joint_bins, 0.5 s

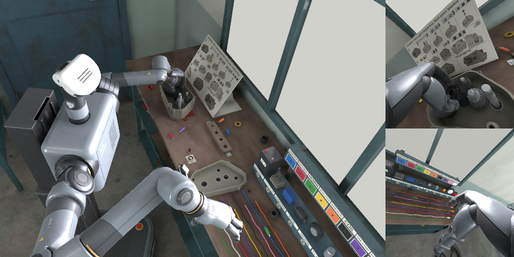R joints 51 101 -21 125 92 -79 46, 517 -299 450, 0 0 -100, 100 0 0, 96, tips 17 -13 122, 29 106 123, 6 107 125, -18 107 121. L joints -42 43 35 123 33 -68 43, 308 620 137, 0 1 -100, -66 -75 -1, 36, tips 16 -16 124, 25 -69 125, 6 -69 125, -14 -42 56. Torso joints 688. Base. Camera 451 -707 1303, -2 66 -75, 99 9 5

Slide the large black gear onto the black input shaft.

128 128 128 128 128 128 128 255 128 128 128 128 128 128 128 128 128 128 128 128 131 121 114 119 115 140 128 57 128 128 128 128 128 128 128 128 128 128 128 128 128 128 128 128
